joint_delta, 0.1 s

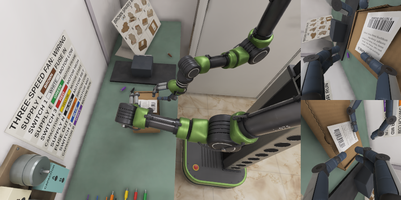R joints -29 -12 115 3 -88 33, 471 -48 968, 78 7 -62, 63 -17 76, 19, tips 0 -19 146, 12 17 146, -12 18 146. L joints -8 18 75 22 -95 -69, 568 -7 963, 7 -86 -50, -21 47 -85, 47, tips 0 32 145, 12 -33 146, -12 -33 147. Torso joints 756. Base. Camera 425 430 1706, 9 -52 -85, -99 -12 -4

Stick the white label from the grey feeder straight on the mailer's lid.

R704587422729362369501t500500500i500500500m500500500 L501500481501512494535t500535498i500500500m500500500 T499 B500500500
